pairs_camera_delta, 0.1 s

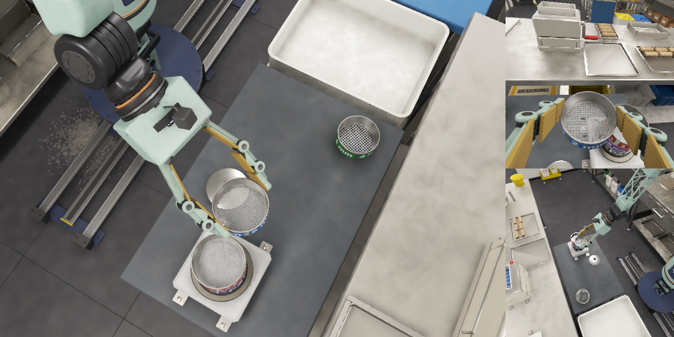R -25 61 763, 57 67 47, -64 72 -26, 99. Camera 983, 0 -35 -94

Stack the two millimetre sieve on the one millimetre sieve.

position x=-21 y=+41 z=-21 rotation rx=-1.0 ry=+1.0 rz=+2.8 grip=-10
